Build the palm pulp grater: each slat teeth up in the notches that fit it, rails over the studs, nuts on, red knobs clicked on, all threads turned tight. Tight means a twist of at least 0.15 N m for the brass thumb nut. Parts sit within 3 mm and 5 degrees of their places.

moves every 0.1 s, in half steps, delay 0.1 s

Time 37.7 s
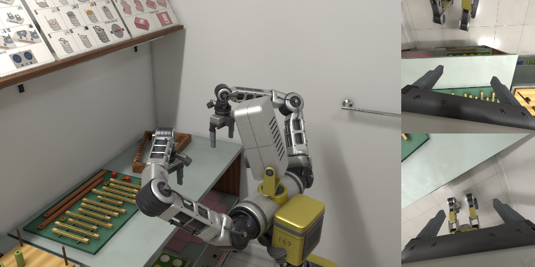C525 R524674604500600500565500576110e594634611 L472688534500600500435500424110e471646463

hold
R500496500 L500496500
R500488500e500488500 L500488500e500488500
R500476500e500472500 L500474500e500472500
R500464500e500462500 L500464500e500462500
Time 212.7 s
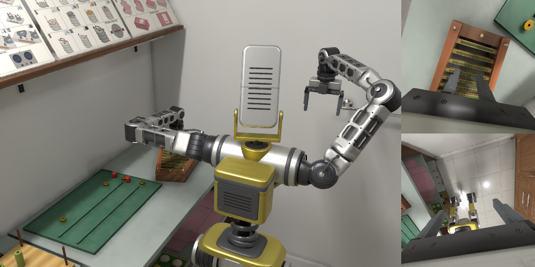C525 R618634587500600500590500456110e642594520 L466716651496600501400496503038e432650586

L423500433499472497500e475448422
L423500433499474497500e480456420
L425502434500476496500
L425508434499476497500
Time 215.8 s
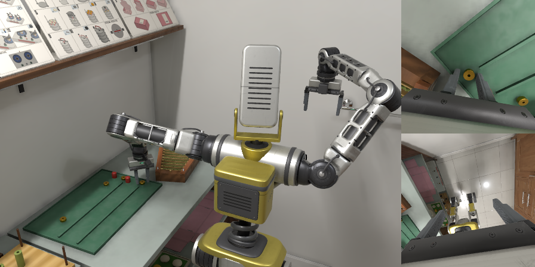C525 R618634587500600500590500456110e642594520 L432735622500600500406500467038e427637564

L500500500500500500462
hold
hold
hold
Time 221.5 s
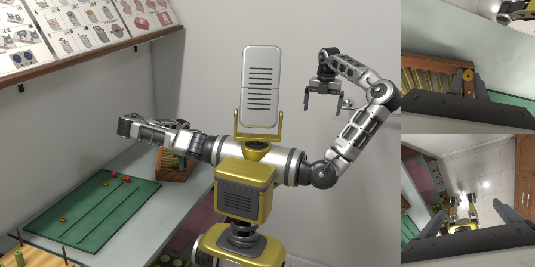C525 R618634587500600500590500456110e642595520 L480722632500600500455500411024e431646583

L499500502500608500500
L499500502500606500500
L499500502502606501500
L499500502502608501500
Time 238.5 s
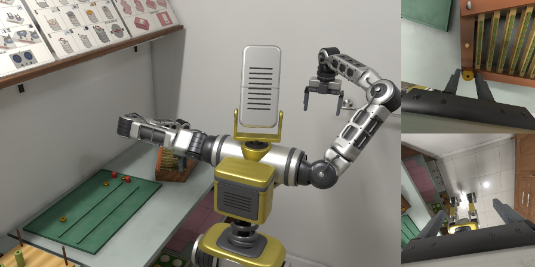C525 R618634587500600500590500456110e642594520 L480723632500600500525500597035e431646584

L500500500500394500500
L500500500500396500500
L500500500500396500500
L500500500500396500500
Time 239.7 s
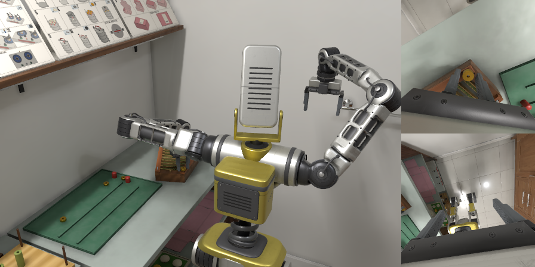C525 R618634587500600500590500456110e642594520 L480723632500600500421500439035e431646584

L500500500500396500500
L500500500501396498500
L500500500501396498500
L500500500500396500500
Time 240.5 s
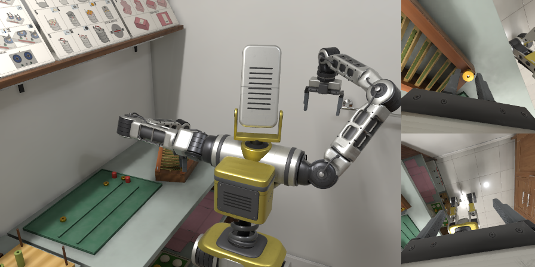C525 R618634587500600500590500456110e642594520 L480723632500600500535500406035e431646584

L500500500500500500465
L500500500500502500500
hold
hold
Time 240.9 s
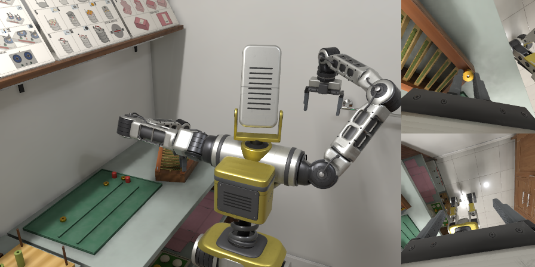C525 R618634587500600500590500456110e642594520 L480723632500600500534500406023e431646584

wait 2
L500500500500544500500
L500500500500588500500e500506500
L500500500500602500500
L500500500500604500500
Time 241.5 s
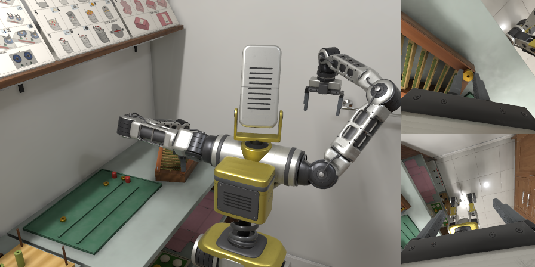C525 R618634587500600500590500456110e642594520 L480723632500600500493500400023e431646583

L500500500500606500500
L500500500500604500500
L500500500500604500500
L500500500500604500500
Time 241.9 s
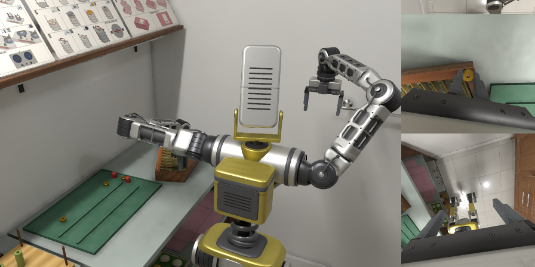C525 R618634587500600500590500456110e642594520 L480723632500600500424500435023e431646583

L500500500502604501500
L500500500502606501500
L500500500500606500500
L500500500499604502500
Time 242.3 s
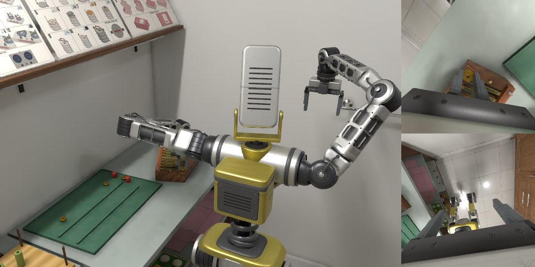C525 R618634587500600500590500456110e642594520 L480723632500600500400500509023e431645583

L500500500500604500500
L500500500500604500500e498508499
L500500500500604500500
L500500500500606500500
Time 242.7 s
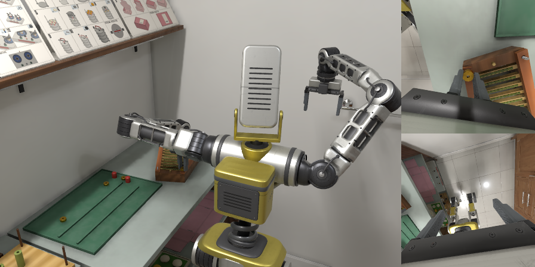C525 R618634587500600500590500456110e642594520 L480723632500600500436500577023e431646583

L500500500502606501500
L500500500502604501500
L500500500500604500500
L500500500500604500500
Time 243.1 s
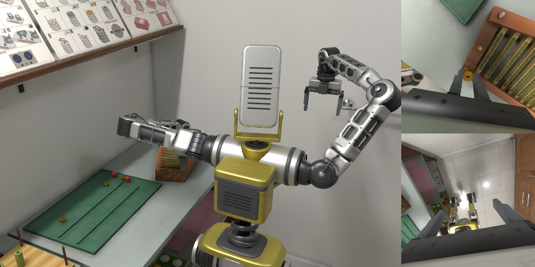C525 R618634587500600500590500456110e642594520 L480723632500600500510500599023e431646583

L500500500500604500500
L500500500500606500500
L500500500500606500500
L500500500500604500500
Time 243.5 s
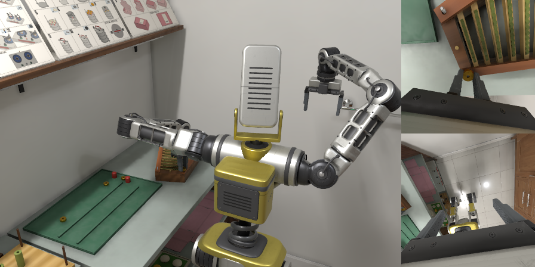C525 R618634587500600500590500456110e642594520 L480723632500600500578500562023e431646584

L500500500502604501500
L500500500502604501500
L500500500500604500500
L500500500500598500512
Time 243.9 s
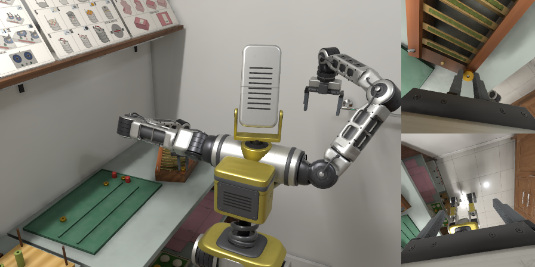C525 R618634587500600500590500456110e642594520 L480723632500600500600500498023e431646584

L500500500500562500500
hold
hold
L500500500500492500500
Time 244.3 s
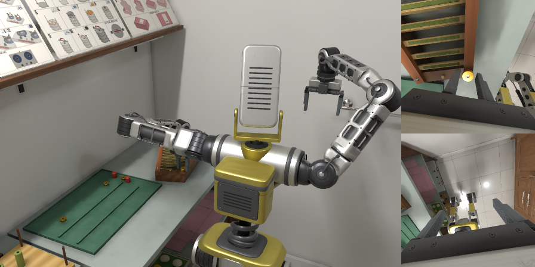C525 R618634587500600500590500456110e642594520 L480723632500600500588500453035e431645584

L500500500500456500500
L500500500500416500500
L500500500500398500500e500506500
L500500500500396500500
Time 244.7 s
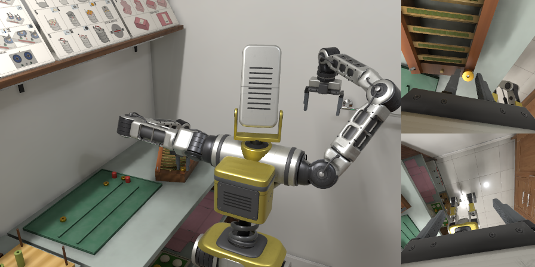C525 R618634587500600500590500456110e642594520 L480723632500600500599500484035e431645584

L500500500500396500500
L500500500500396500500
L500500500500396500500
L500500500500396500500
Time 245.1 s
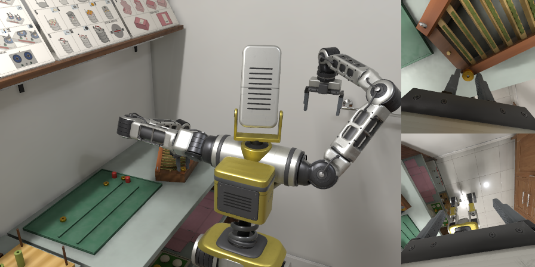C525 R618634587500600500590500456110e642594520 L480723632500600500575500566035e431646584

L500500500500396500500
L500500500500396500500
L500500500500394500500
L500500500500394500500
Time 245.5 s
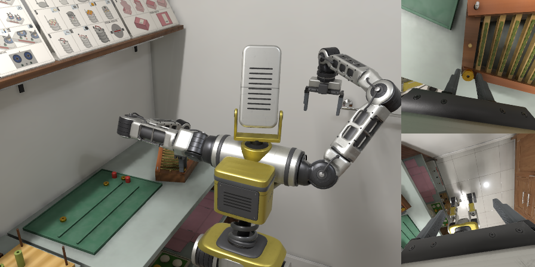C525 R618634587500600500590500456110e642594520 L480723632500600500505500600035e431646584

L500500500500396500500
L500500500501396498500
L500500500501396498500e498504496
L500500500500396500500
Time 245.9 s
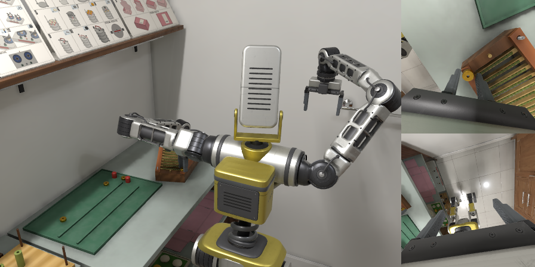C525 R618634587500600500590500456110e642594520 L480723632500600500440500580035e431645584

L500500500500396500500
L500500500498396499500
L500500500498396499500
L500500500500396500500
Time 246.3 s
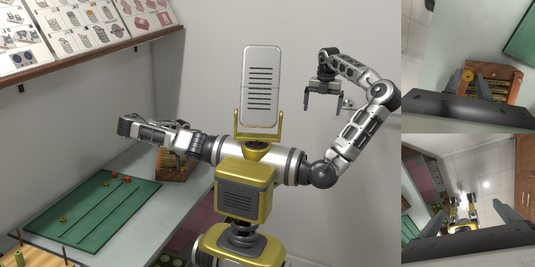C525 R618634587500600500590500456110e642594520 L480723632500600500401500514035e431646583

L500500500500394500500
L500500500500394500500
L500500500500396500500
L500500500500396500500
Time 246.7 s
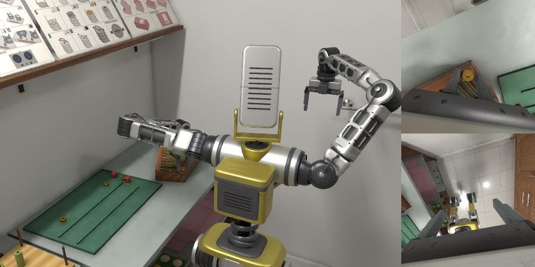C525 R618634587500600500590500456110e642594520 L480723632500600500428500431035e431646584

L500500500500396500500
L500500500500396500500
L500500500500396500500
L500500500502402501500
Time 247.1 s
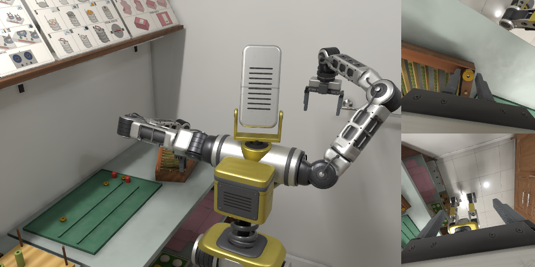C525 R618634587500600500590500456110e642594520 L480723632500600500488500401035e431646584

L500500500502440501500
L500500500500480500500
hold
L502500501500500500465
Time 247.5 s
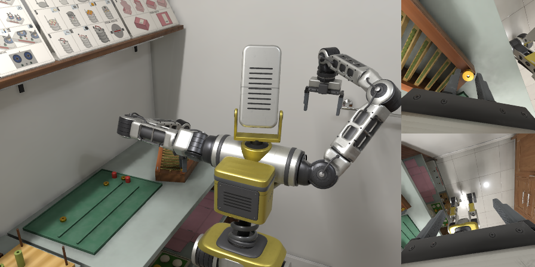C525 R618634587500600500590500456110e642594520 L480723632500600500534500406035e431646584

hold
L500500500
hold
hold
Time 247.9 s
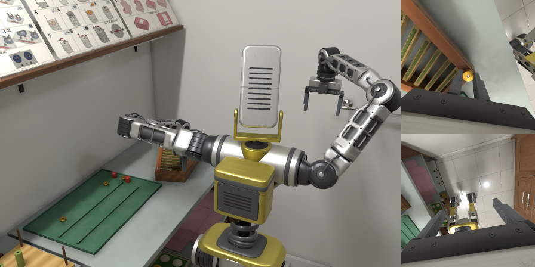C525 R618634587500600500590500456110e642594520 L480723632500600500534500406023e431646584

hold
L500500500500546500504e496504495
L500500500500592500500
L500500500500608500500
L500500500500608500500
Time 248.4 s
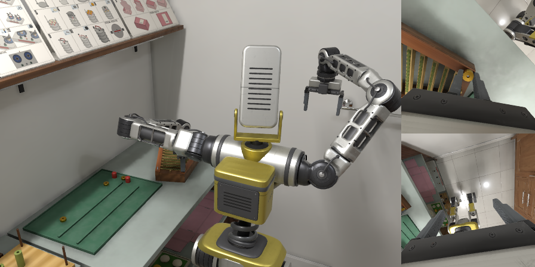C525 R618634587500600500590500456110e642594520 L480723632500600500480500402023e431646584

L500500500500608500500
L500500500500608500500
L500500500500610500500
L500500500500610500500
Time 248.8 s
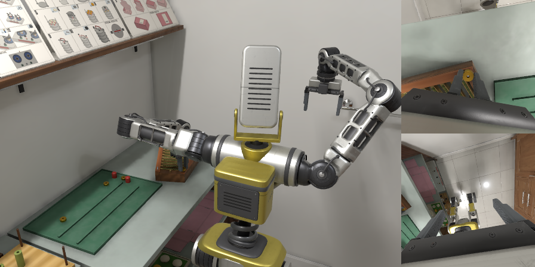C525 R618634587500600500590500456110e642594520 L480724632500600500421500439023e431646584

L500500500500608500500
L500500500500608500500
L500500500500610500500
L500500500500610500500
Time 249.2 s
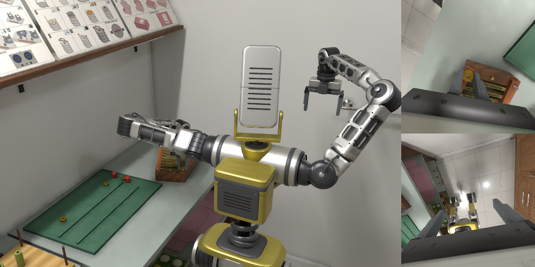C525 R618634587500600500590500456110e642594520 L480724632500600500401500517023e431646584

L500500500500608500500
L500500500500608500500e498508499
L500500500500610500500
L502500501500610500500
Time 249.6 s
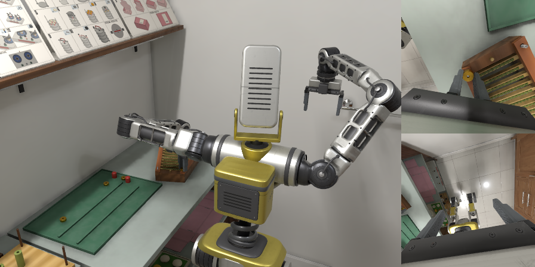C525 R618634587500600500590500456110e642594520 L480724632500600500446500584023e431646583

L500500500502608501500
L500500500502608501500
L500500500500610500500
L500500500500610500500
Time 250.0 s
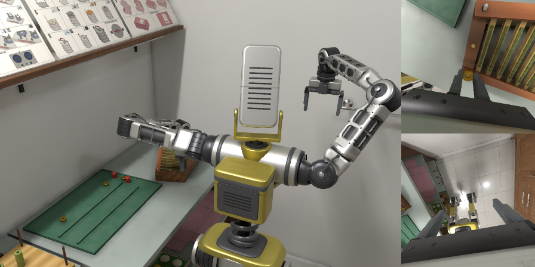C525 R618634587500600500590500456110e642594520 L480724632500600500535500594023e431646584

L500500500500610500500
L500500500500610500500
L500500500502610501500
L501500498502604501504
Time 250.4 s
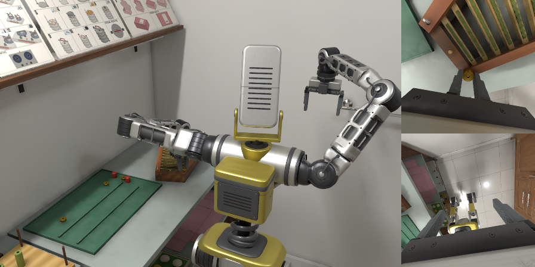C525 R618634587500600500590500456110e642594520 L480724632500600500592500539025e431646584

L500500500500566500504
L500500500500524500500
L500500500500504500500
hold
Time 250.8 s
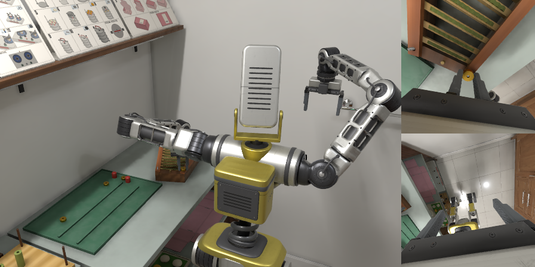C525 R618634587500600500590500456110e642594520 L480724632500600500599500510024e431646584

hold
hold
L500500500500500500510
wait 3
L500494500
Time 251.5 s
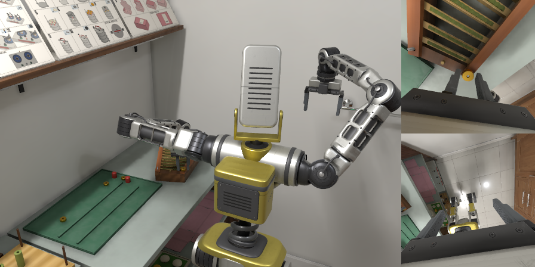C525 R618634587500600500590500456110e642594520 L480724632500600500599500510034e431646584

L500482500
L490472494500498500503
L474466482500494500500e489474463
L452470467500480500500e487456441
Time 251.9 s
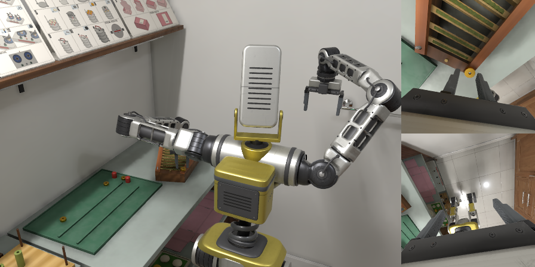C525 R618634587500600500590500456110e642594520 L477718630500600500599500512037e430642579

L430482453500458500500
L419492444498442499500
L419496444498434499500
L423498449500432500500
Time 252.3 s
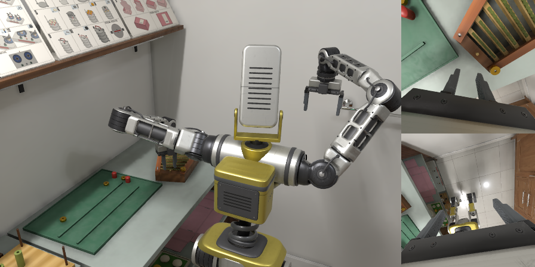C525 R618634587500600500590500456110e642594520 L463716621500600500590500544037e429632566

L428500452500434500500
L432500454500434500500
L433500455499434502500
L435500456499434502500
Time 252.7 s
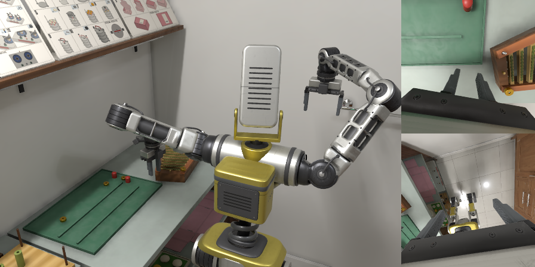C525 R618634587500600500590500456110e642594520 L447716610500600501556499583037e431623552

L439500459500434500500
L440500460500432500500
L442500461500432500500
L442500461498434499500
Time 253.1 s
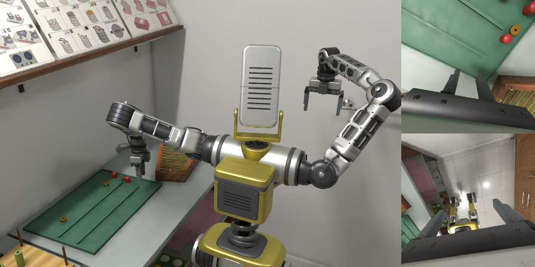C525 R618634587500600500590500456110e642594520 L432716600500600501501499600037e435618542

L441500462498434499500
L441500462500434500500
L444500462500434500500
L444500462499434502500
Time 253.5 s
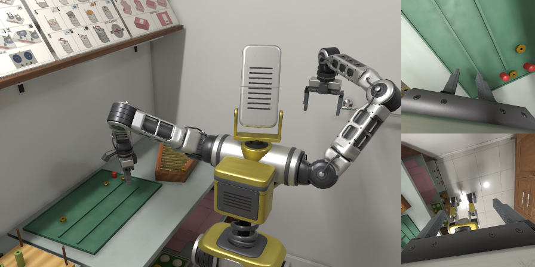C525 R618634587500600500590500456110e642594520 L419716591501600500452500588037e437616537

L442500461499434502500
L442500461500434500500
L442500461500434500500
L442500461500434500500
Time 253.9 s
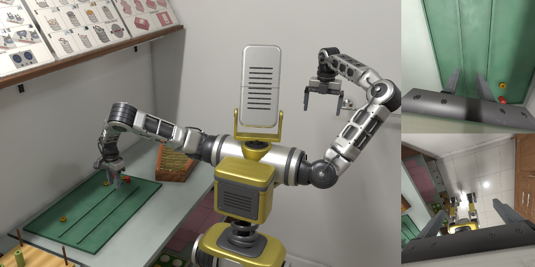C525 R618634587500600500590500456110e642594520 L406716583500600500415500553037e438616535

L440500460500434500500
L439500459500434500500
L439500459498434499500
L437500458497434501500
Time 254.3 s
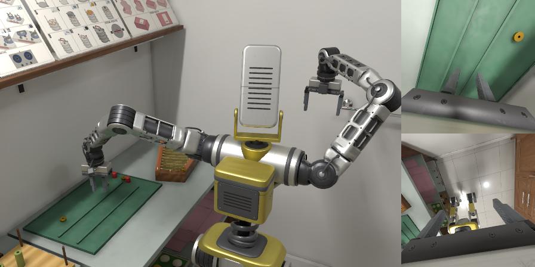C525 R618634587500600500590500456110e642594520 L393716574501600500400501504037e436619534

L433500455499434502500
L428502452500432500500
L425504450500432500500e482532515
L423512449499436502500e478542517
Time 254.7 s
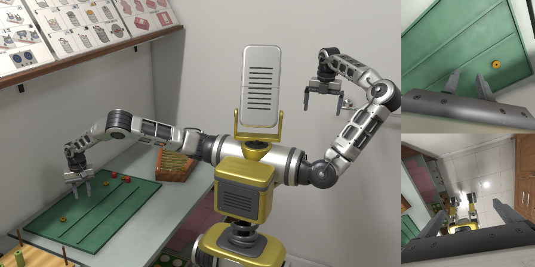C525 R618634587500600500590500456110e642594520 L377716563501600500411501454037e433624536

L423522449499440502500e473566510
L435534456500452500500e475576506
L456544472500470500500e480576502
L476542486499486502500e489558498
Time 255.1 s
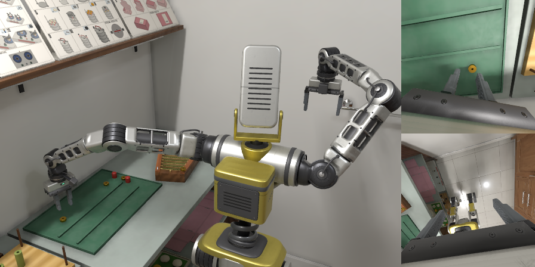C525 R618634587500600500590500456110e642594520 L364722555501600501432501427037e429636538

L492532493
L498518496
L498508499
hold
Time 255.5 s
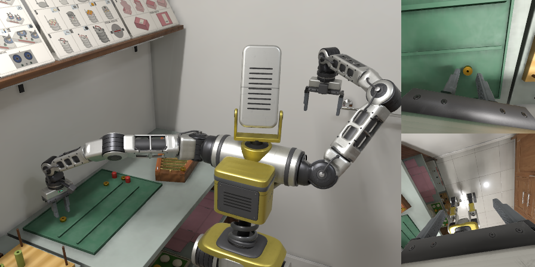C525 R618634587500600500590500456110e642594520 L363728553500600500435500424037e427645538

hold
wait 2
L498508503
L497518505
L497528505e497530501
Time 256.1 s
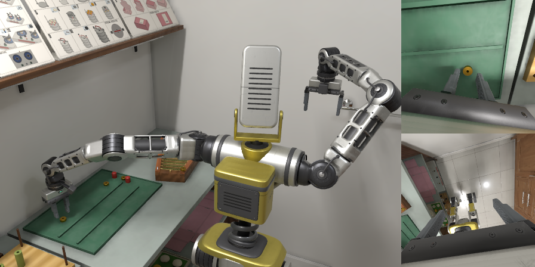C525 R618634587500600500590500456110e642594520 L362729554500600500434500425037e427645538

L499532502e497534498
L500528500
L500520500
L500510500
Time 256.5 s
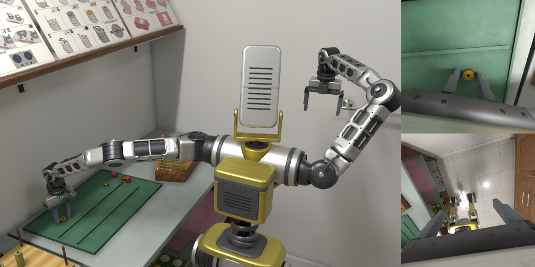C525 R618634587500600500590500456110e642594520 L362735554500600500434500425037e427652538

hold
L500500500
L500500500500500500462
hold
hold
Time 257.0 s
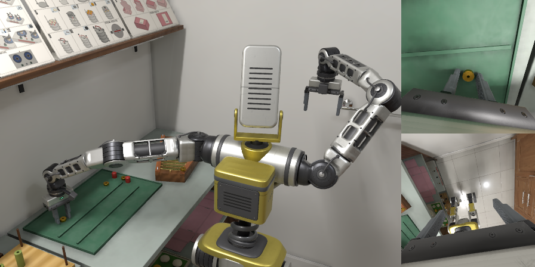C525 R618634587500600500590500456110e642594520 L362736554500600500434500425035e427653538

hold
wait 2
L500488500
L500472500
L502454501500502500500
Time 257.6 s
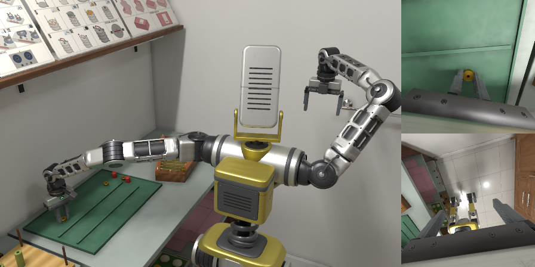C525 R618634587500600500590500456110e642594520 L362734554500600500434500425023e427650538

L506440506500506500500
L520424517500520500500
L536418533500536500500
L554434551500548500500e522424487
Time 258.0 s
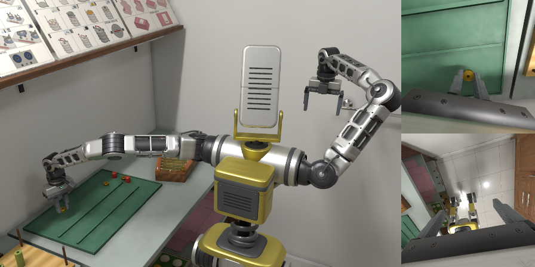C525 R618634587500600500590500456110e642594520 L365720557500600500426499432023e430637534

L567458563501554498500e521436492
L576478571501558498500
L577492574501562498500
L579498575501566498500
